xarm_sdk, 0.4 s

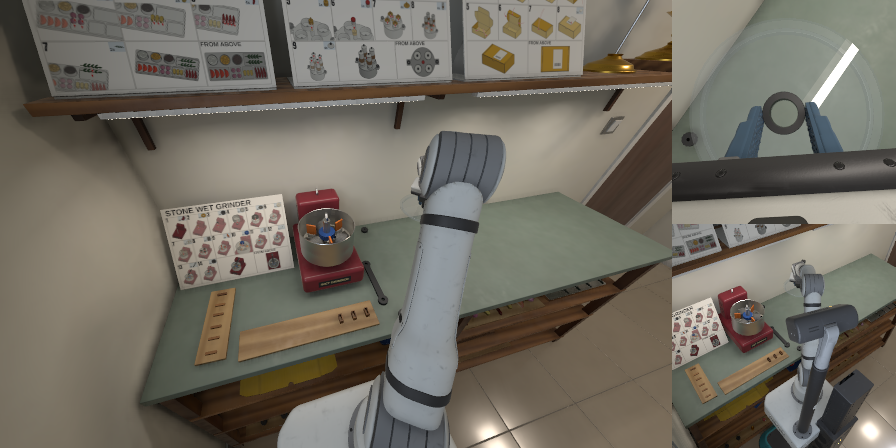R 614 -407 242, 31 -40 -86, -78 -62 0, 41. Base. Camera 6 127 731, 75 -21 -63, -27 -96 0
arm.set_servo_cartesian([613.5, -407.3, 242.4, 179.9, -30.3, -51.6])
arm.set_gripper_position(320)
base.move(0.0, 0.0, 0.0)

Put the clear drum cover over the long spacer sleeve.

arm.set_servo_cartesian([614.5, -294.9, 283.4, 180.0, -30.1, -51.6])
arm.set_gripper_position(237)
base.move(0.1, 0.0, 0.0)
